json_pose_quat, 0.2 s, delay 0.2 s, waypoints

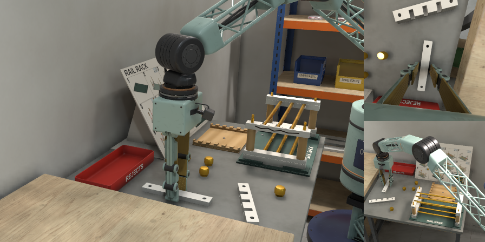R 1034 -181 826, 0 0 -100, 93 36 0, 42. Base. Camera 1700 452 1316, -69 -65 -32, -69 72 3
{"arm": {"position": [1.034, -0.181, 0.826], "rotation": [0.001, -0.565, -0.825, 0.001], "gripper": 0.042}, "base": [0.000, 0.000, 0.000]}

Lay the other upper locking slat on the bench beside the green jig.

{"arm": {"position": [1.031, -0.181, 0.848], "rotation": [-0.001, -0.564, -0.826, 0.000]}}
